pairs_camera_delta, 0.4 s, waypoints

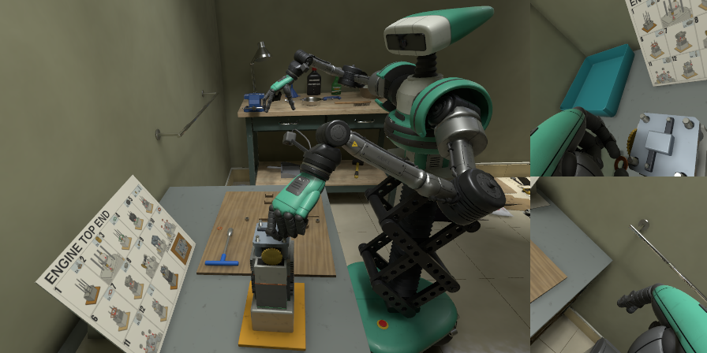R 62 -291 1314, 4 90 43, -99 9 -11, 96, tips 15 -13 123, 23 104 125, 6 106 125, -10 40 66, -22 39 59. L 49 123 625, 6 90 44, 77 -32 55, 5, tips 18 -32 107, 18 -60 108, 6 -45 62, -10 -42 56, -22 -42 51. Base. Camera 646, -4 -90 -44

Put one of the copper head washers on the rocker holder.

R: position x=+0 y=+0 z=+0 thumb thumb_x=+0 thumb_y=+0 thumb_z=+0 index index_x=+0 index_y=+1 index_z=+0 ring ring_x=+0 ring_y=+0 ring_z=+0 little little_x=+1 little_y=+0 little_z=-1 | L: position x=-7 y=-1 z=+8 rotation rx=+0.0 ry=-0.3 rz=+0.4 grip=-5 thumb thumb_x=+1 thumb_y=-6 thumb_z=-4 index index_x=+1 index_y=+6 index_z=-3 middle middle_x=+0 middle_y=+0 middle_z=+0 ring ring_x=+0 ring_y=+0 ring_z=+1 little little_x=+0 little_y=+0 little_z=+0 | base forward=+0 left=+0 turn_left=+0.0
